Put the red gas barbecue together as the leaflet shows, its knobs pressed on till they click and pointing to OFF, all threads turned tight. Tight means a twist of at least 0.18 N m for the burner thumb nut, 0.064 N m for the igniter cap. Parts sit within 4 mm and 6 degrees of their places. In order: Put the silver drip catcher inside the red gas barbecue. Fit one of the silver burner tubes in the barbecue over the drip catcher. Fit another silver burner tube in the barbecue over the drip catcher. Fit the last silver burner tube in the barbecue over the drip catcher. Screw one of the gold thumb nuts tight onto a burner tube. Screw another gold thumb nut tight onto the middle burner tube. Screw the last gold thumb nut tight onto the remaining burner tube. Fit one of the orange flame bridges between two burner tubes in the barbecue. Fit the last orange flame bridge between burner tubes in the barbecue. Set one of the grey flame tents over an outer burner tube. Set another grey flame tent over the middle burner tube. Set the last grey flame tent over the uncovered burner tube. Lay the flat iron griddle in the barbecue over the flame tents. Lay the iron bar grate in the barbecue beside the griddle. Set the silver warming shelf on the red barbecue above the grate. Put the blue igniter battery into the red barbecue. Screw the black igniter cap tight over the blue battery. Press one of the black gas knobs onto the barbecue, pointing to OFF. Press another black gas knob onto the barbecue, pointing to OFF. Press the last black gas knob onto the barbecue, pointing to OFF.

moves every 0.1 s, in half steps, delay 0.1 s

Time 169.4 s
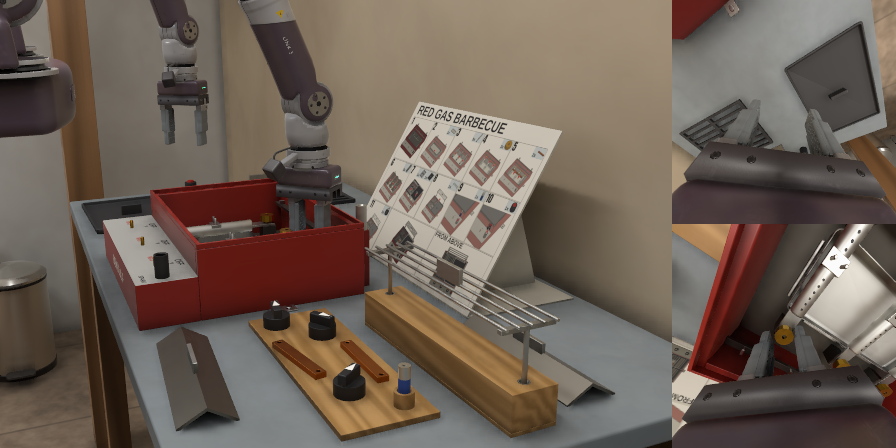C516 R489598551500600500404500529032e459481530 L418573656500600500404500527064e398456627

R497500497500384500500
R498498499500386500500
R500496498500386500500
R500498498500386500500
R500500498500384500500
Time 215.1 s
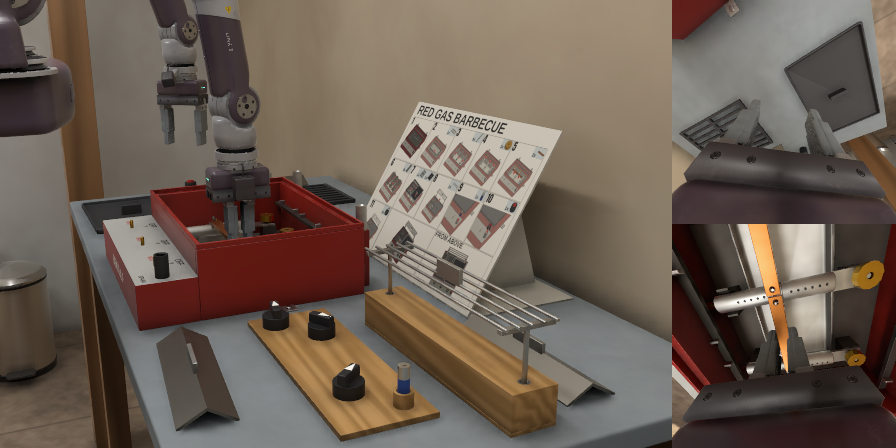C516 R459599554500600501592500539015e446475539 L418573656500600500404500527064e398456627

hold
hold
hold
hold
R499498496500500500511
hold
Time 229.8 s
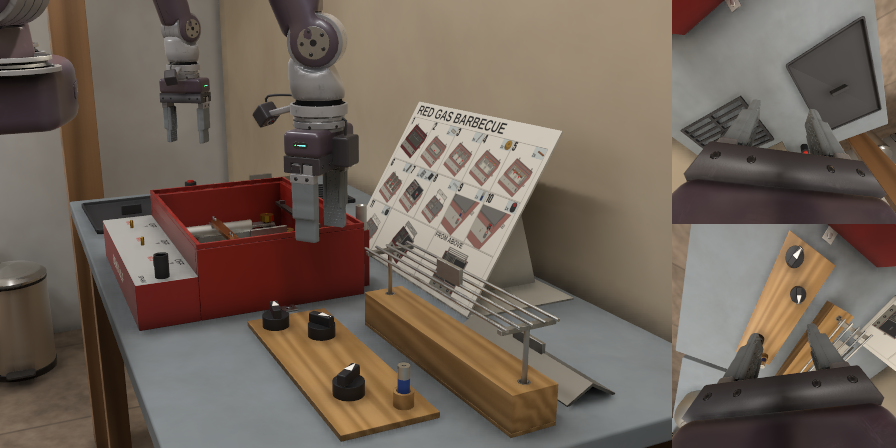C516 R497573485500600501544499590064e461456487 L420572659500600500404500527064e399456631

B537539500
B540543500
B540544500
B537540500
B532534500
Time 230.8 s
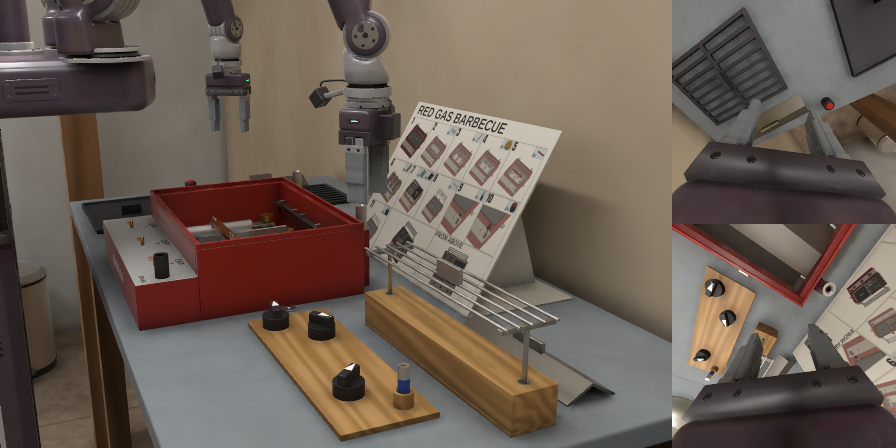C516 R512573529500600500544500590064e476455531 L435573703500600499404500527064e414455674

hold
hold
hold
hold
hold
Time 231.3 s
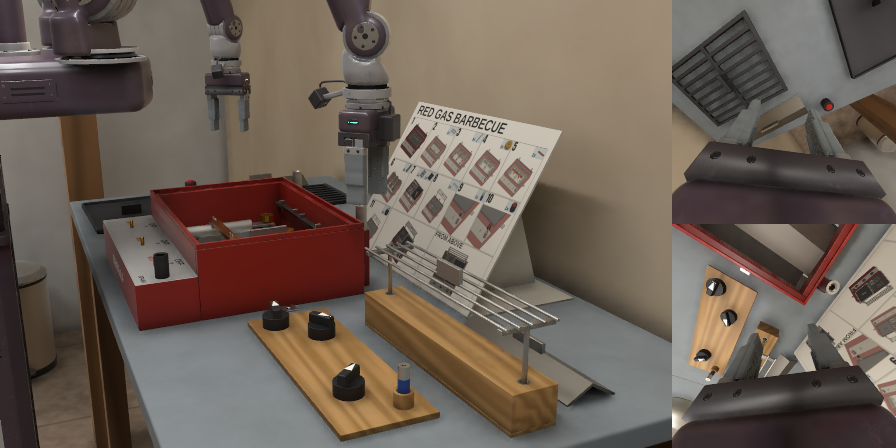C516 R512573528500600500544500590064e476456531 L435573703500600500404500527064e414456674

hold
hold
L507508519500514500500
L516518541500532500500
L528528567500550498500
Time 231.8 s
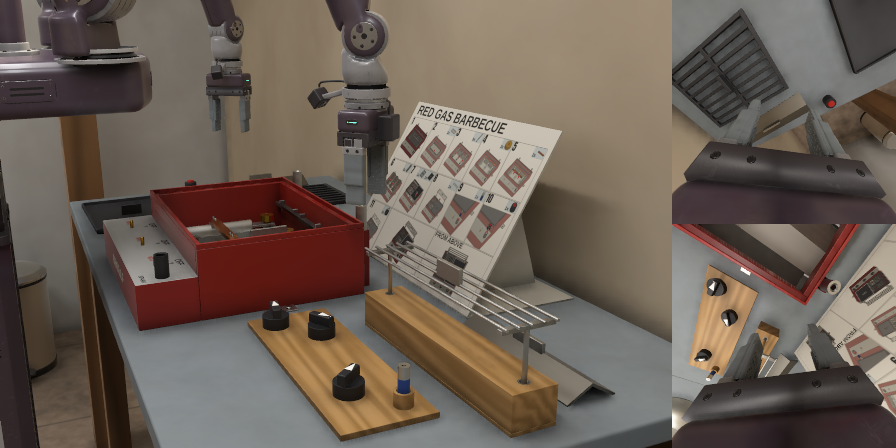C516 R512573528500600500544500590064e476456531 L436574705500600500406500534064e415457675

L535536586501564498500
L537544594501570498500
L536550590502568500500
L527558572502556500500
L520560551501540498500
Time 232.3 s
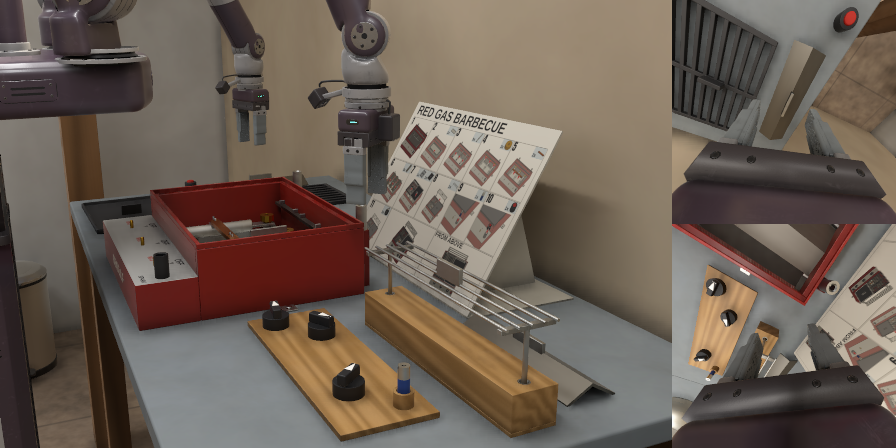C516 R512573528500600500544500590064e476456531 L446586728499600499441500581064e418477686

L511550528503522497500
L504536509504508499500
L500518502502502500500
hold
hold
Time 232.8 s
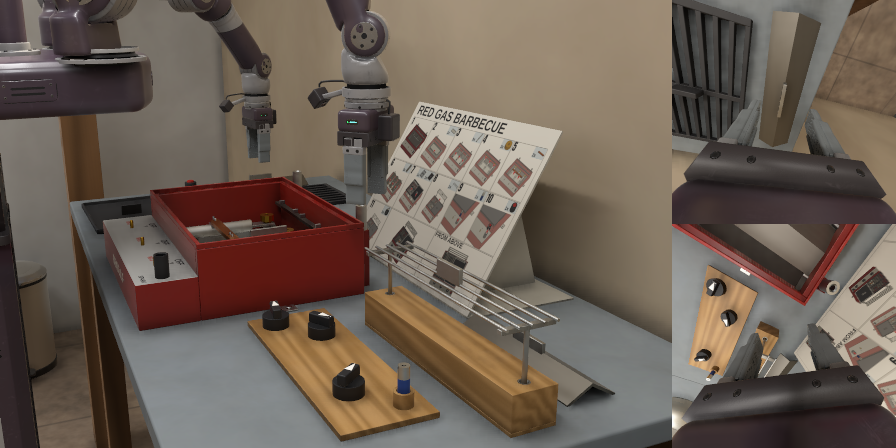C516 R512573528500600500544500590064e476455531 L448597733500600499454500589064e419494689

hold
hold
hold
L499496496
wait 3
L499512496500500500462
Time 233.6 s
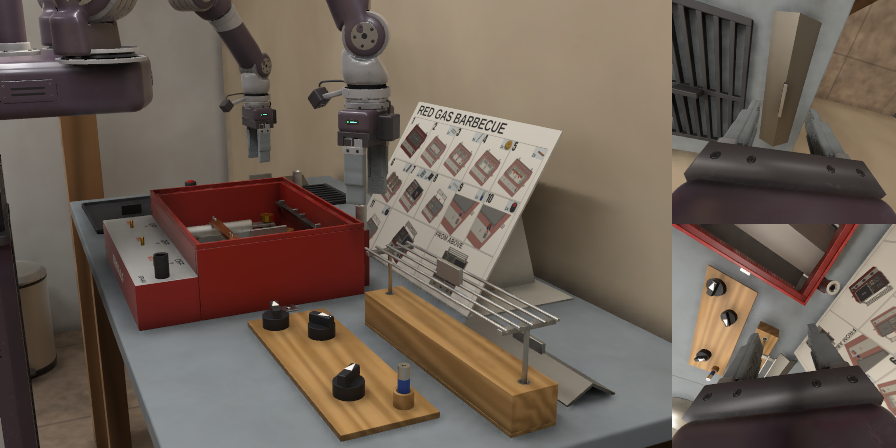C516 R512573528500600500544500590064e476456531 L448596733500600500454500589064e419494689

L501524496
L501534496
L501540496502502500500
L501536496
L500528498
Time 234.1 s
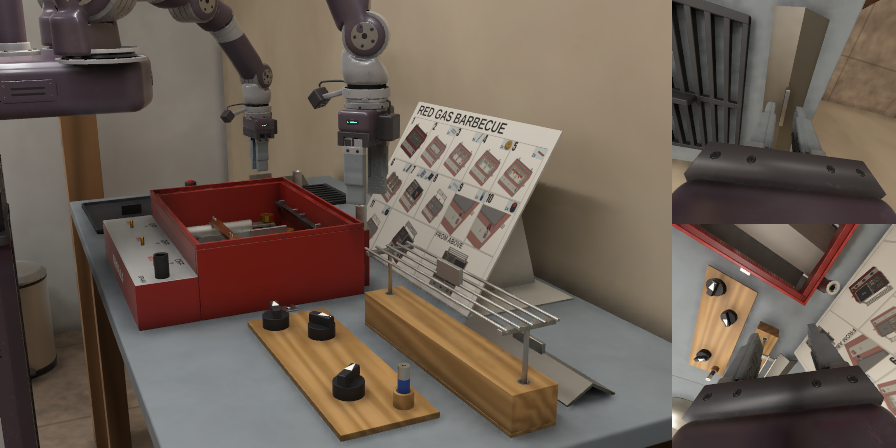C516 R512573528500600500544500590064e476456531 L448604732500600500454500589026e420501689

L498516499
L498508499
hold
hold
L500498500500500500474
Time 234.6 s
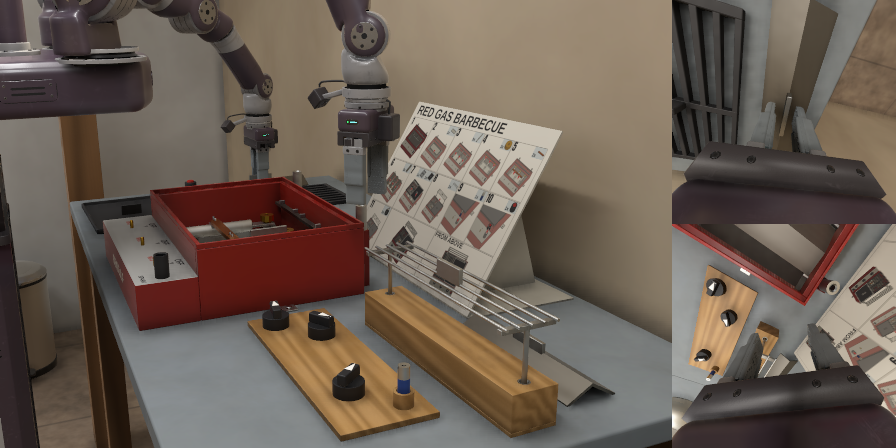C516 R512573528500600500544500590064e476456531 L448609732500600500455500589026e420505688

hold
L498498499
hold
hold
hold
L498488499
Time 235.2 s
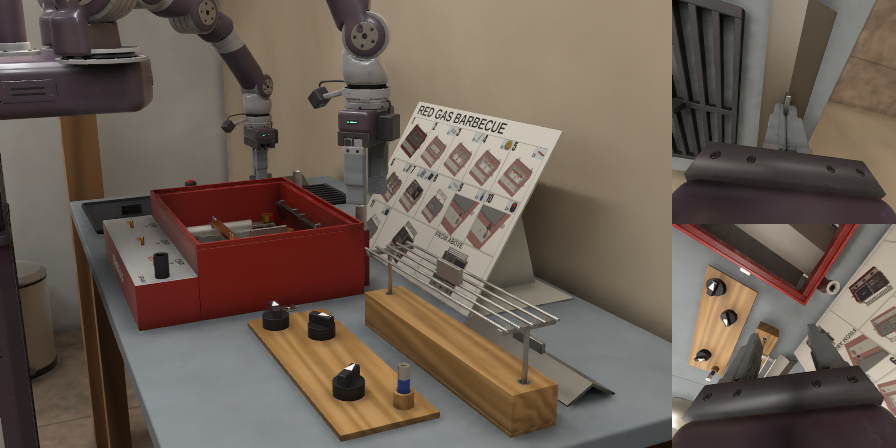C516 R512573528500600500544500590064e476456531 L449609732500600500455500589005e420506688

L498478499
L500474498
L500476498
L500484498
hold
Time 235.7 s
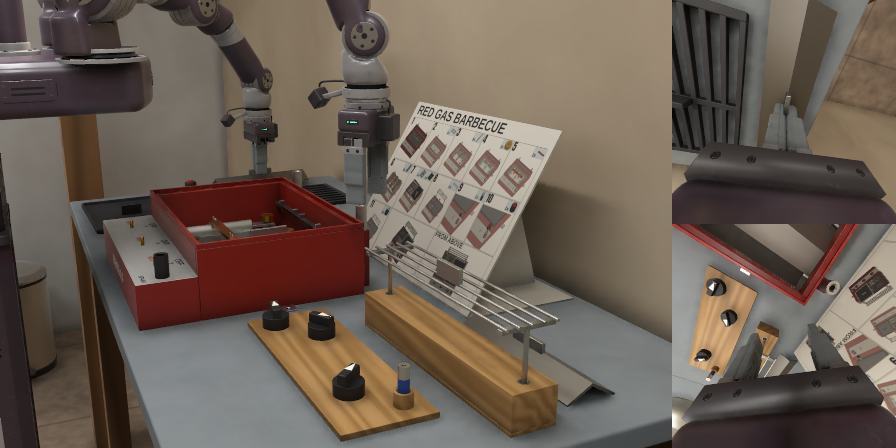C516 R512573528500600500544500590064e476456531 L448604732500600500455500589005e420501689

L498498499
hold
hold
B504503501
B507506502
B507505502
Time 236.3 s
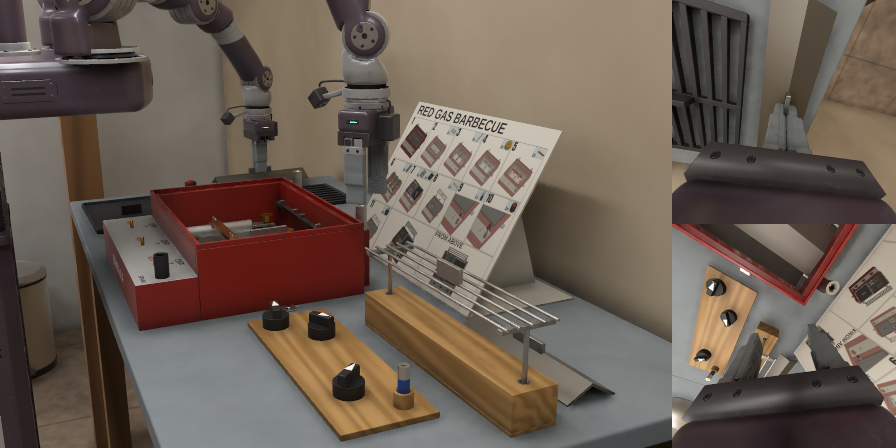C516 R512573528500600500544500590064e476456531 L448604733500600500454500589005e420501689

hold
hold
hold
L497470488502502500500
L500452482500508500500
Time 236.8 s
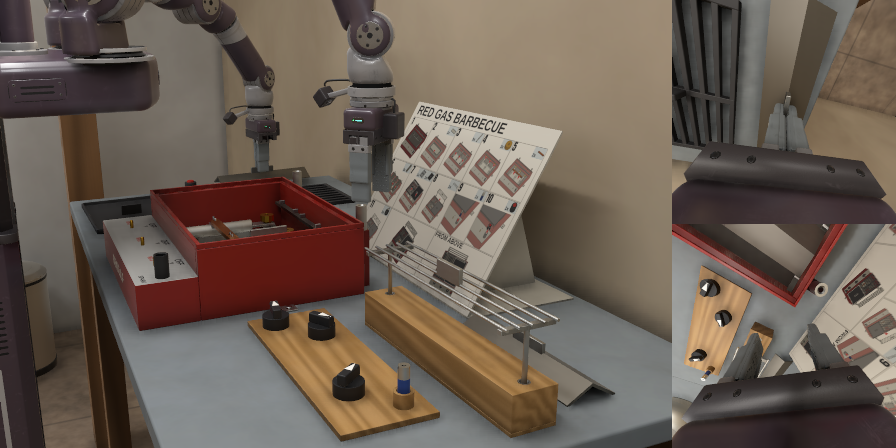C516 R513573531500600500544500590064e477455533 L449604735500600500454500589005e421500691

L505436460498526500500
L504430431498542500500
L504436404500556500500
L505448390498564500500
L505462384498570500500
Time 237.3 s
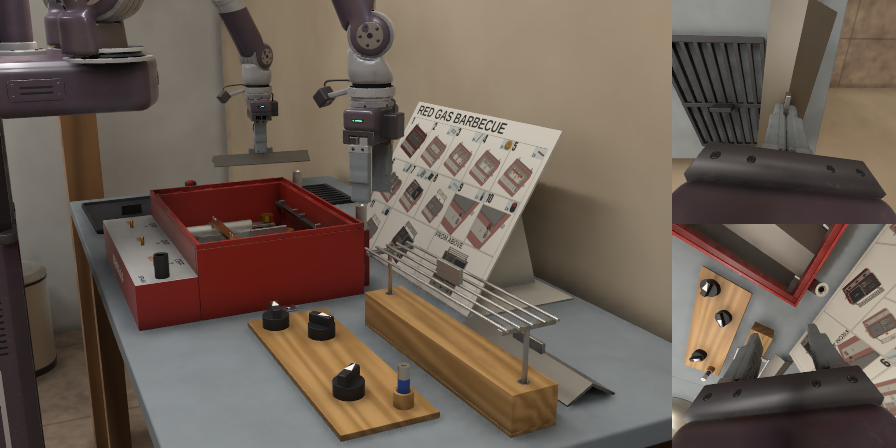C516 R513573531500600500544500590064e478456533 L450589721501600501482499598005e423478685

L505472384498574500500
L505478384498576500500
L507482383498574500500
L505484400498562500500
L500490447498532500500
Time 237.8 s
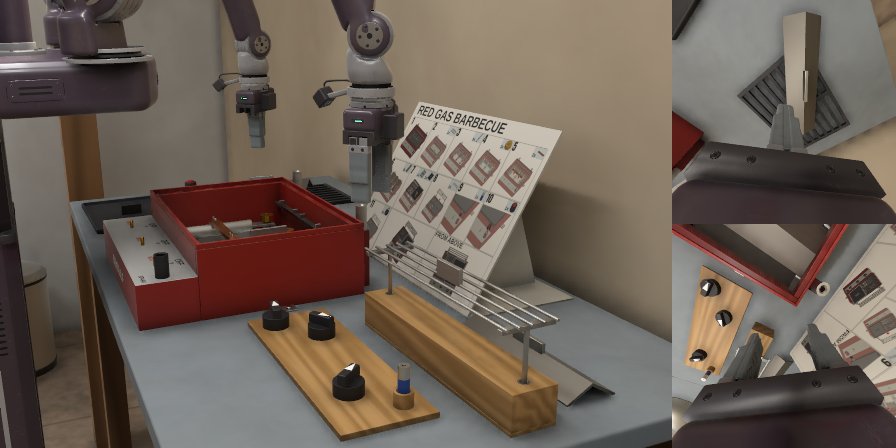C516 R513573531500600500544500590064e478456534 L453581690501600501548498588000e428462668

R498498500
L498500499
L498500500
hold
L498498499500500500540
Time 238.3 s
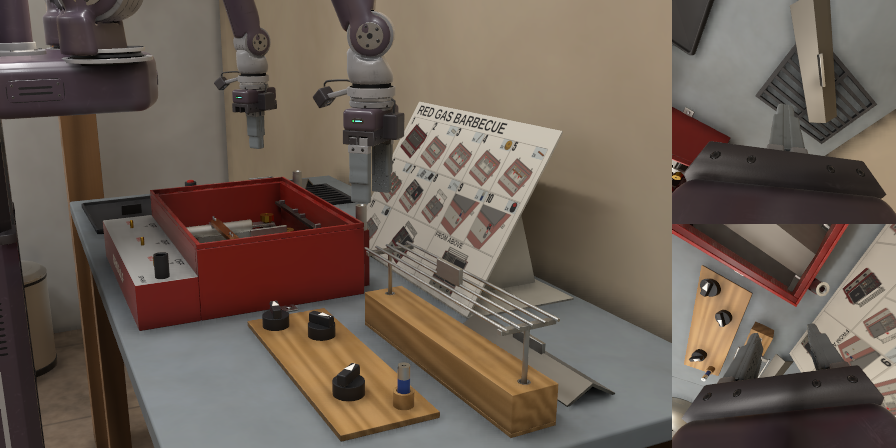C516 R513573531500600500544500590064e478456534 L453580683501600501560499580000e429460665

L496500511500494500540
L493504530498482500540
L490510554495468497524
L489518575489458490500
L490526578489456488500
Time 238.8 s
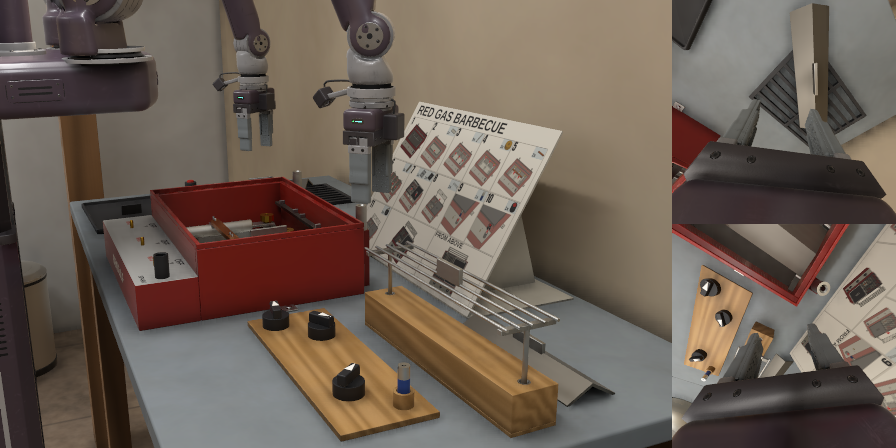C516 R513573531500600500544500590064e478456533 L452582690501600499548500587064e427462669

L489536566489462490500
L492538543494474493500
L496532519
L499520502
hold
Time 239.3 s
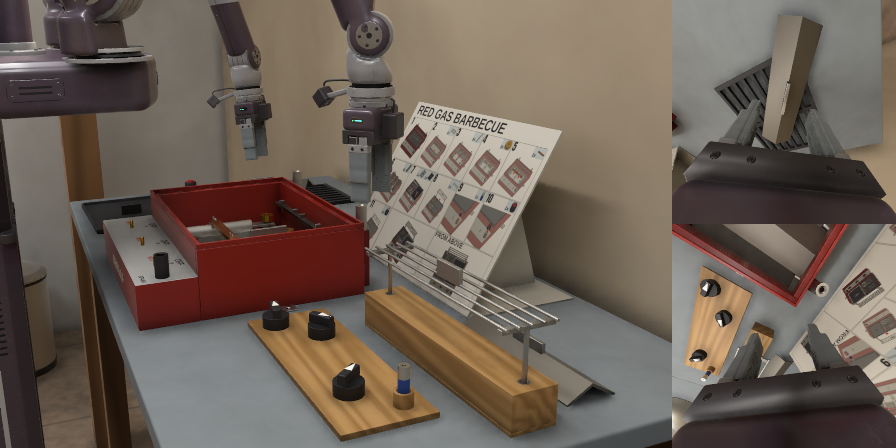C516 R513573531500600500544500590064e478456533 L450591705510599492522505597064e423475682

hold
hold
hold
hold
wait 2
L500512500500500498462
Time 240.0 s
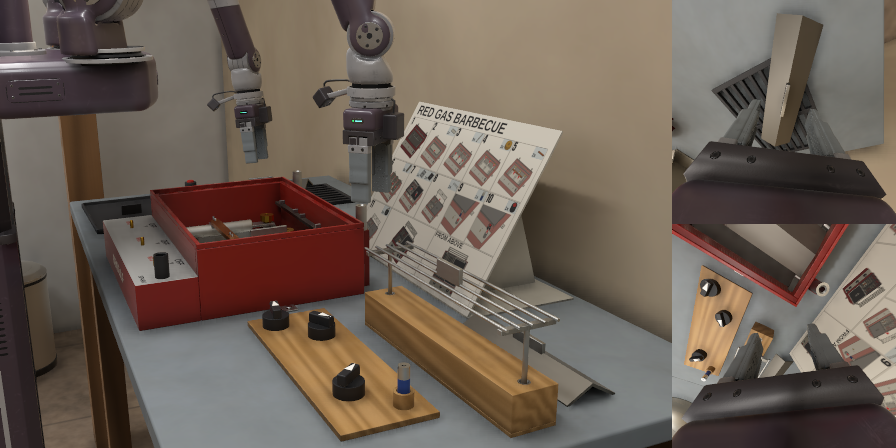C516 R513573531500600500544500590064e478456534 L450592704510599493522505597064e423475681

L502528500
L504538499
L506542499501500498500
L503538497
L501530496
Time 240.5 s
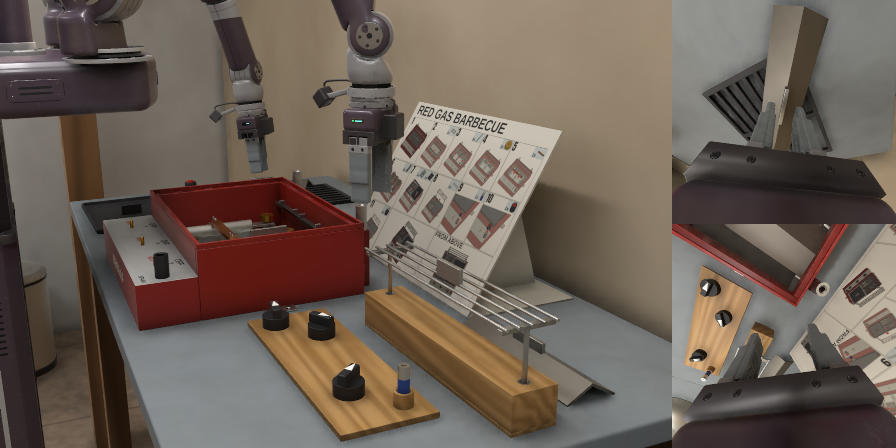C516 R513573531500600500544500590064e478456534 L452600704511599493522505597026e424482682

L501518498
L500508498
hold
L498500499
hold
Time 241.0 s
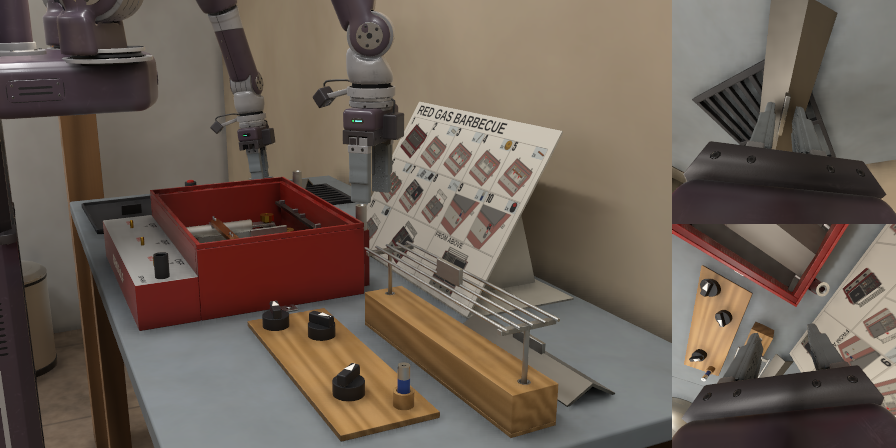C516 R513573531500600500544500590064e478456533 L452605704511599493522504597026e425486683

L498498500500500500474
hold
hold
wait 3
L500476498
L499452494500504500500
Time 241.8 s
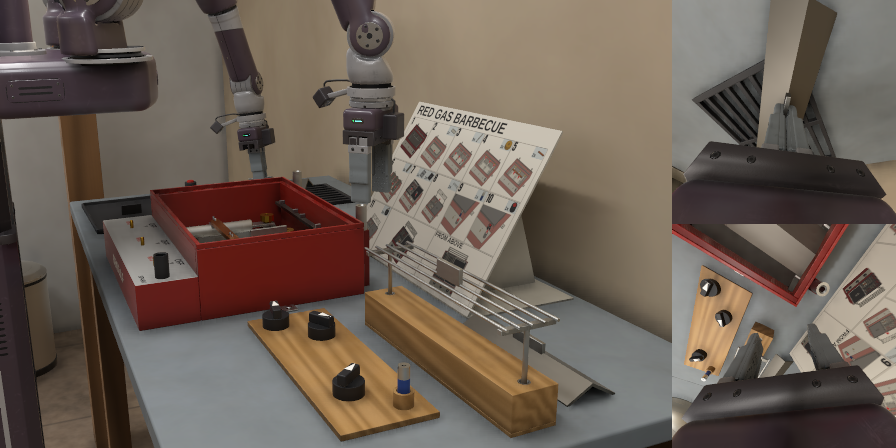C516 R513573531500600500544500590064e478456534 L452605704511599493523504597005e425486683

L499426480502514500500
L501410461503524497500
L505414433503540497500
L505430410506556499500
L504448398510562506500
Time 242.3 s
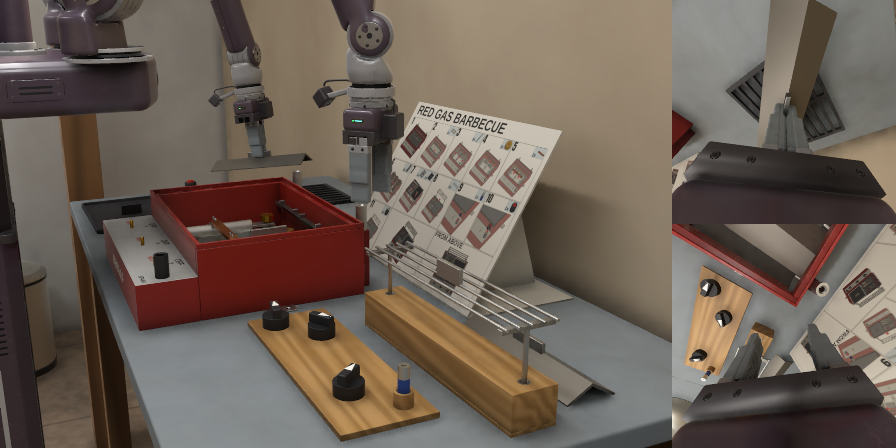C516 R513573531500600500544500590064e478456534 L453586696512599494540501592005e424468675

L501462393511562514500
L503472390510560514500
L506478388507558511500
L505482384503556505500
L505486384500556500500
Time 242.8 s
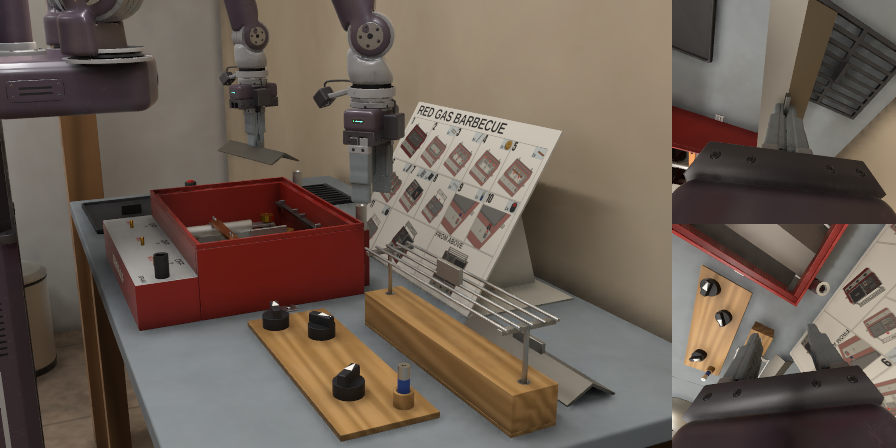C516 R514573531500600500544500590064e478456534 L455576667501600500583500556005e430455654

L505488384498558500500
L505488384498558500500
L508488385498558500500
L508488385498560500500
L507488383498560499500
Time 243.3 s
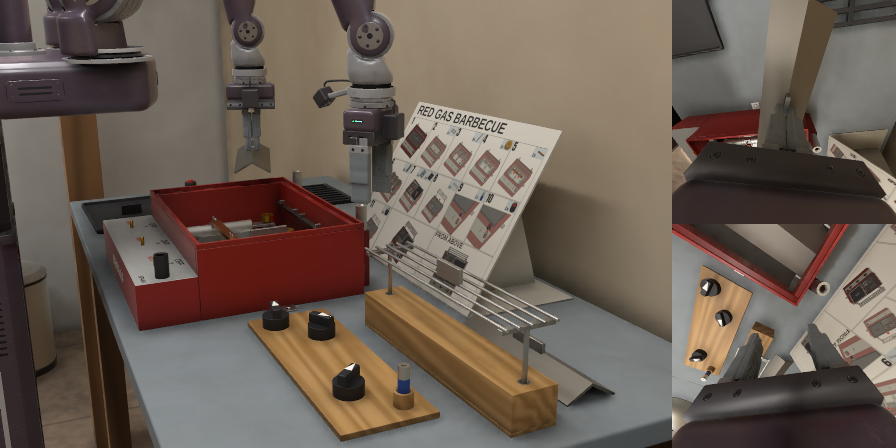C516 R513573531500600500544500590064e478456534 L457573635500600501600500505005e433450632

L507488383496558499500
L508488385496556501500
L506488386498556500500
L507488383498558500500
L507488383498560500500
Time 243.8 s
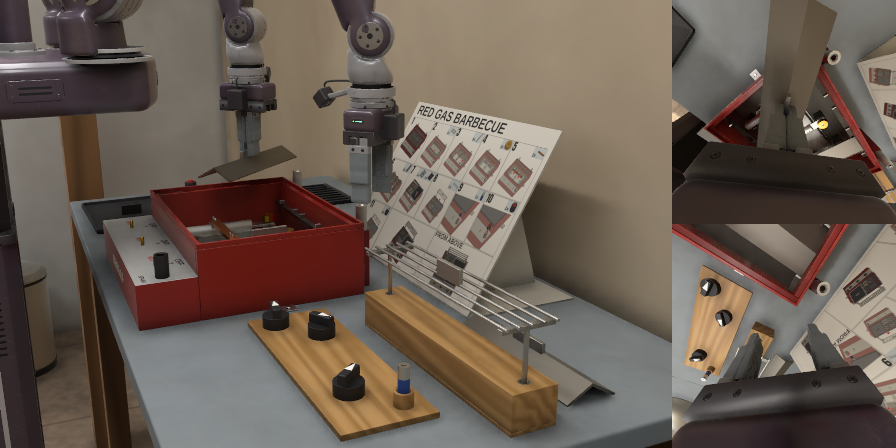C516 R513573531500600500544500590064e478456534 L460570604500600501588500453005e431450611

L506494386498562500500
L505502392498562500500
L503520411496554499500
L502534438496540499500
L500536467498524499500
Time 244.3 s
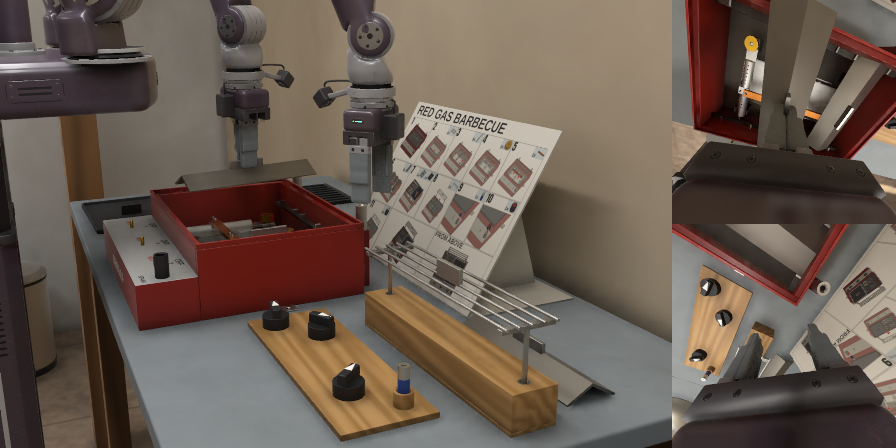C516 R513573531500600500544500590064e478456534 L462571575500600501550501414005e430455594

L499530488
L498518499
L498504500500500500500
hold
hold
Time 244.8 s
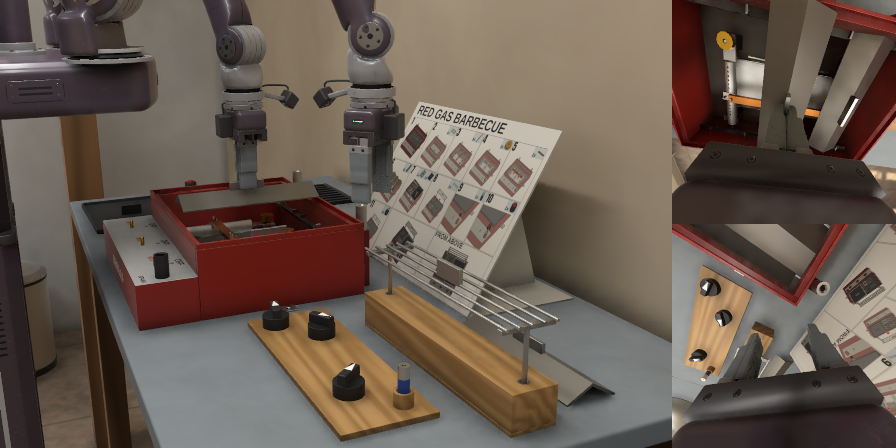C516 R513573531500600500544500590064e478456534 L462578570500600500541500409005e432461590

hold
hold
L497498503
hold
L497498503
hold
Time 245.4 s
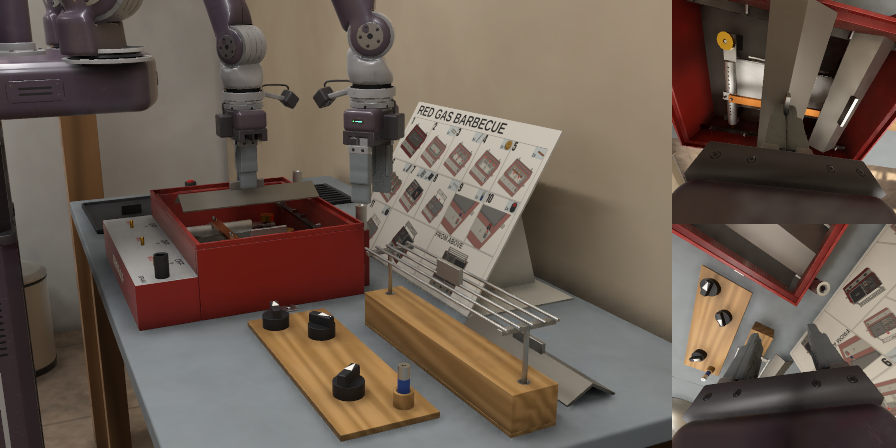C516 R513573531500600500544500590064e478456534 L462578571500600500541500409005e432461590

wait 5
L498500499
L497502495500502498500
L499504494
L497506497
L498508499500500498500
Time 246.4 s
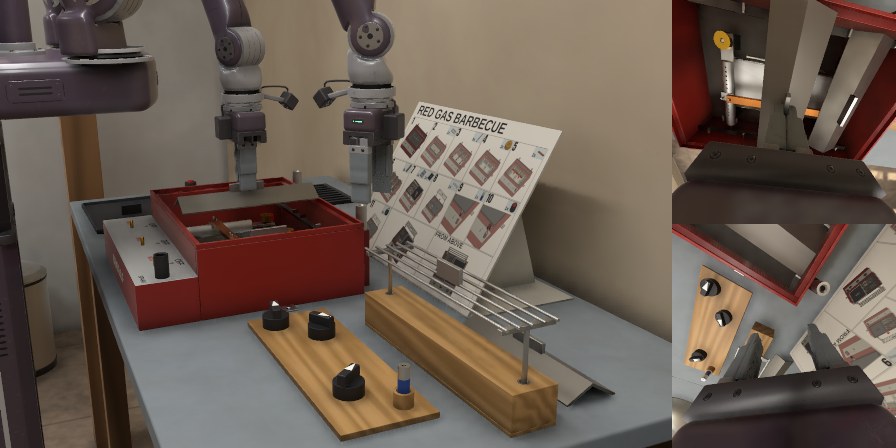C516 R513573531500600500544500590064e478456534 L462578570501600500540500408005e432462589

L498508500
L498508500
L498508500
L496508501
L496508501
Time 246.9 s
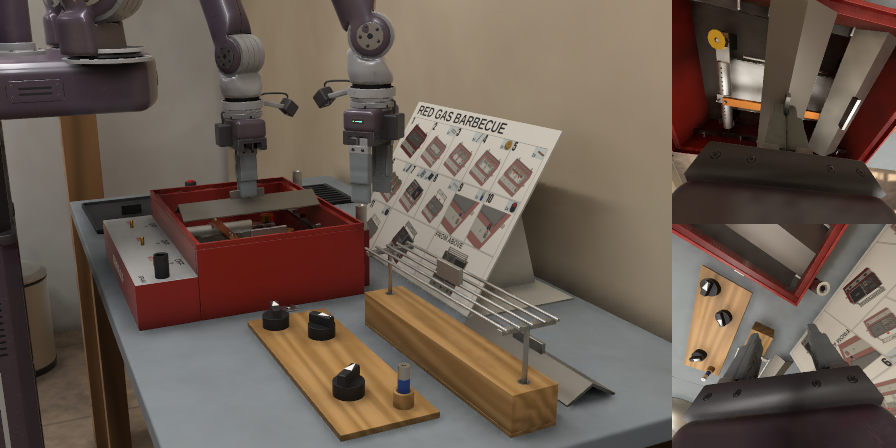C516 R513573531500600500544500590064e478456534 L462581569501600500540499408005e432464589

L498508500
L498508500
L498508500
L496510501
L497510503
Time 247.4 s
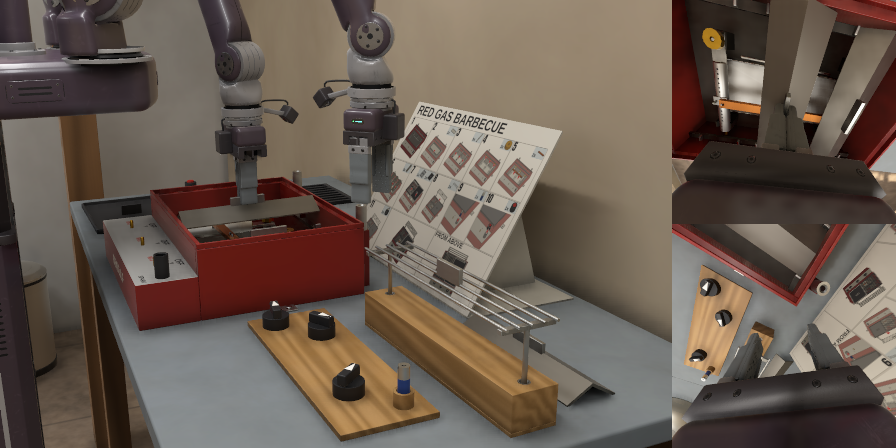C516 R513573531500600500544500590064e478456534 L462584569501600500540499408005e433466588

L499508502
L498506500
L498508500
L498510500
L496508501
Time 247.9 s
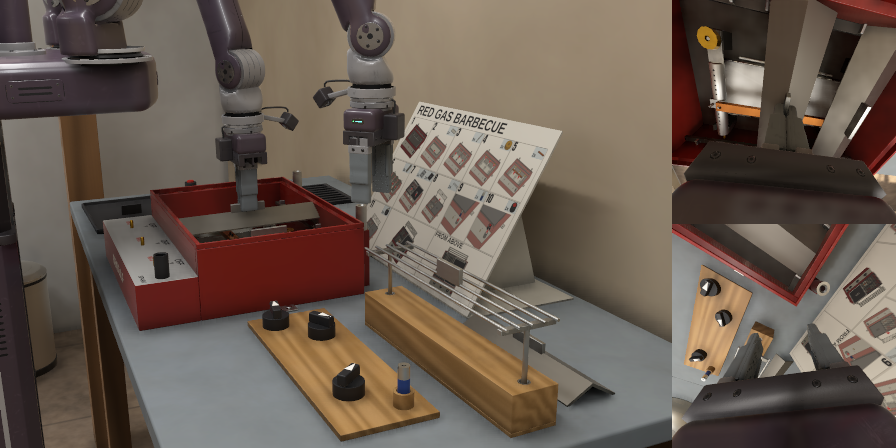C516 R513573531500600500544500590064e478456534 L462587569501600500540499408005e434469588

L496508501
L499510502
L499496502
hold
hold
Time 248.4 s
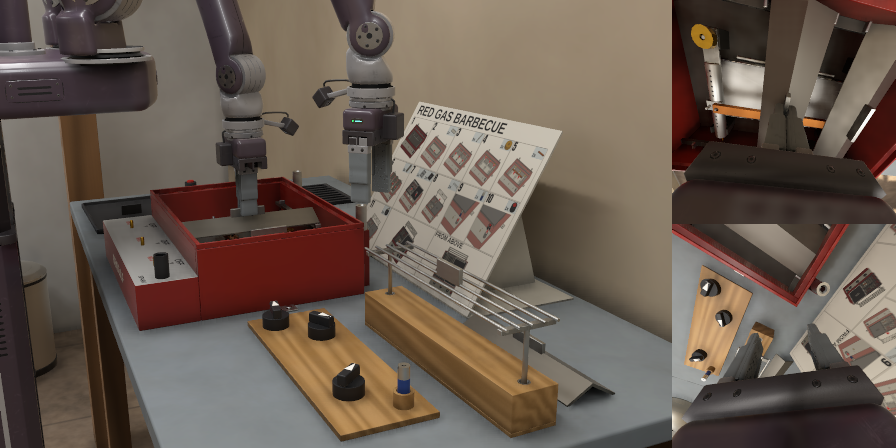C516 R513573531500600500544500590064e478456534 L462589569501600499540499408005e434470588

hold
hold
hold
hold
L498502500
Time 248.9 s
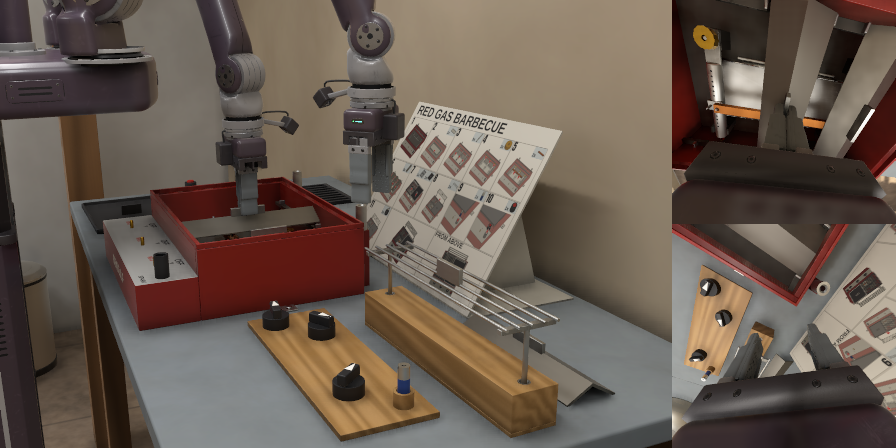C516 R513573531500600500544500590064e478456534 L462589569501600500540499408005e434470587

hold
hold
hold
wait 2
L497500503504500499500
L495500505506500499500
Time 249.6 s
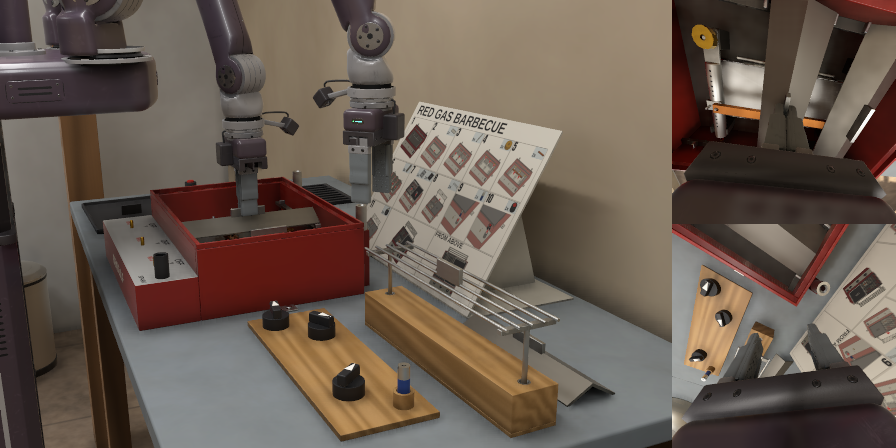C516 R513573531500600500544500590064e478456534 L462589569501600499540499408005e434470587

L498500507
L497500505503500497500
L498502500
L498504500
L498508500
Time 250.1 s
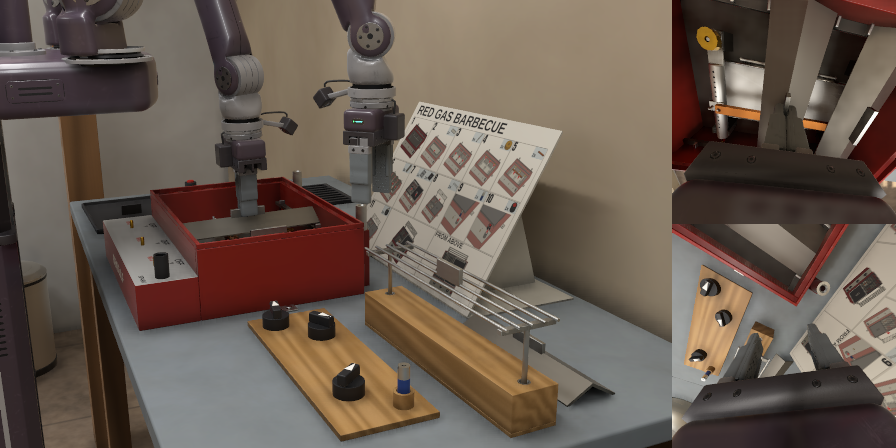C516 R514573531500600500544500590064e478456534 L462589570502600502541501409005e434471587

L498510500
hold
L498498500500500500500
hold
hold
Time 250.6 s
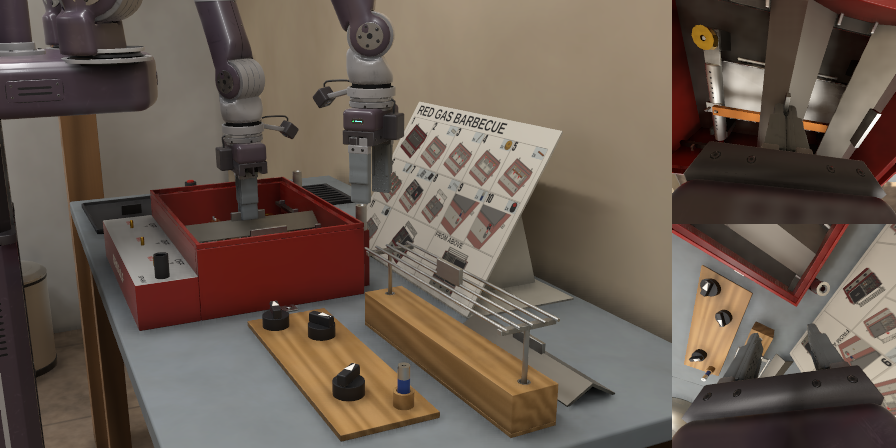C516 R513573531500600500544500590064e478456534 L462591570501600501541501409005e435472587

hold
hold
L497498503
L497498503502500500513
hold
hold
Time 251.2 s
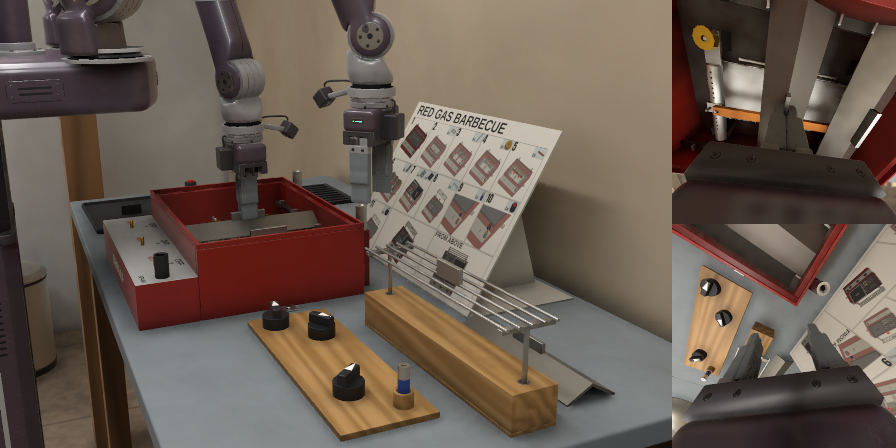C516 R513573531500600500544500590064e478456534 L462591570501600502541501409007e435472587

L498498500500500498500
hold
L496482501498500500500
L495462503497498503540
L492450529499488502540
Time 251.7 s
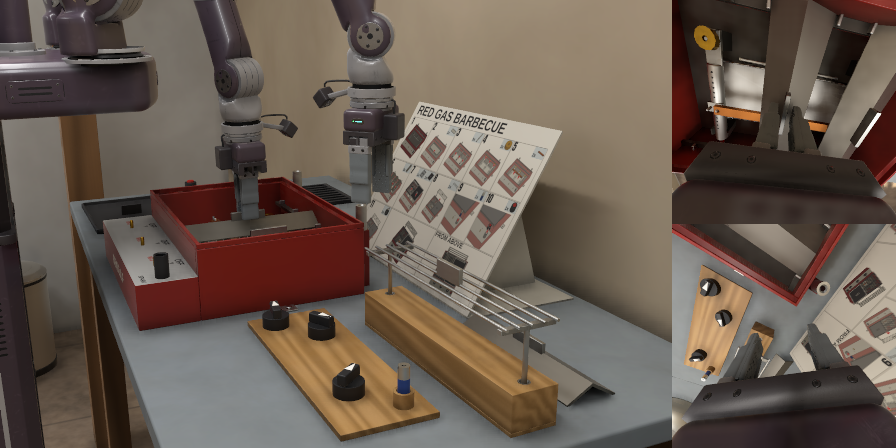C516 R514573531500600500544500590064e478456534 L462589570502600502541501409018e434470587

L486448561500472500528
L480462589500462500500
L477480608500456502500
L474490615500456502500
L474492615500456500500
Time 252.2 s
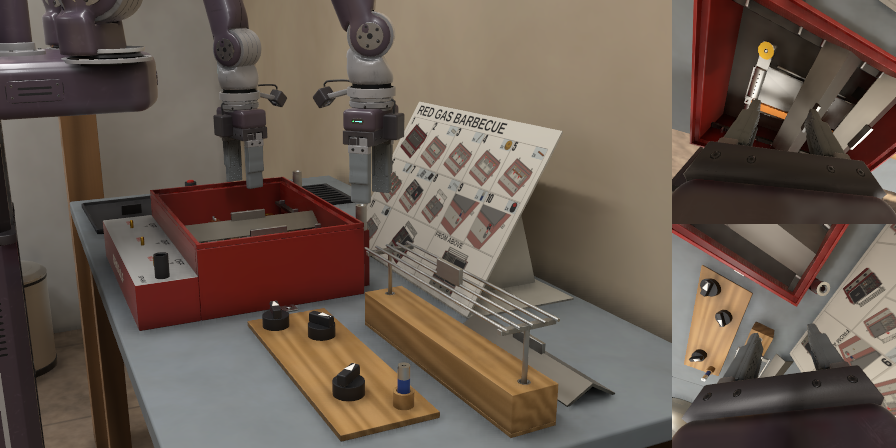C516 R513573531500600500544500590064e478456534 L459579587501600500563500422063e433458599

L476492613502454500500
L474492615502452500500
L474492615502450500500
L476492615502448501500
L474494615502446501500
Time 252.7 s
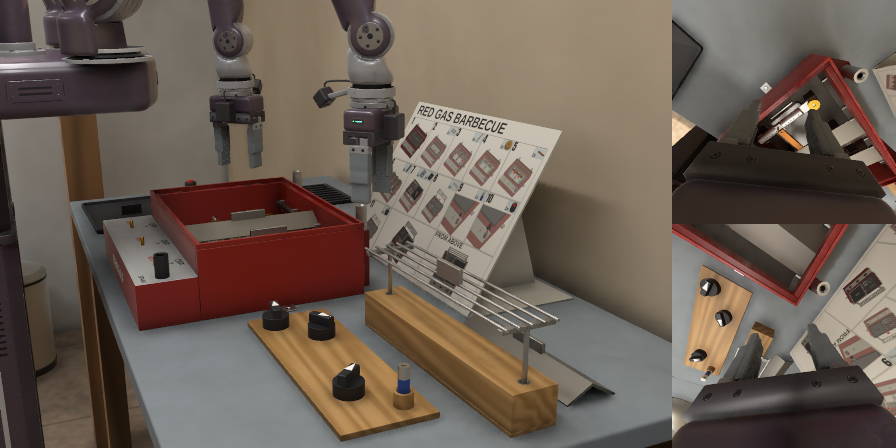C516 R513573531500600500544500590064e478456534 L452577618501600500590499457063e433452620

L474494615502444500500
L476492615500444500500
L476490615500444500500
L474492617502446500500
L474494617502446501500
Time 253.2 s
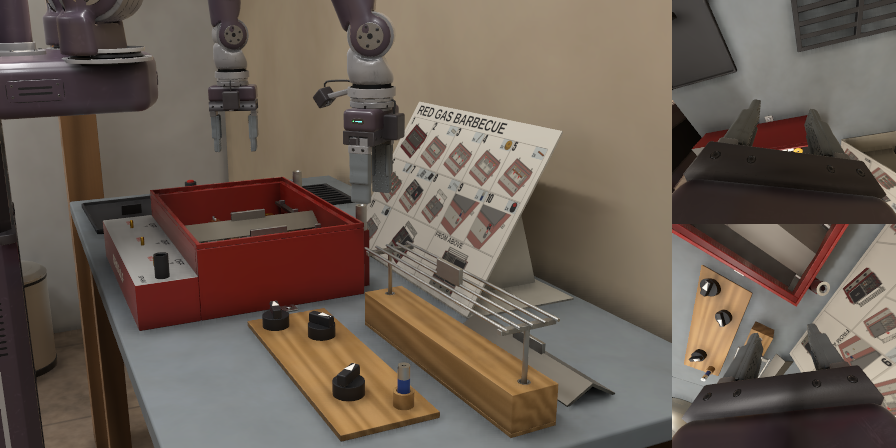C516 R513573531500600500544500590064e478456533 L446575649501600500600499507063e429450644

L476494615502448501500
L476492615502450501500
L474492615502452500500
L474492617502454500500
L475494611500456502500
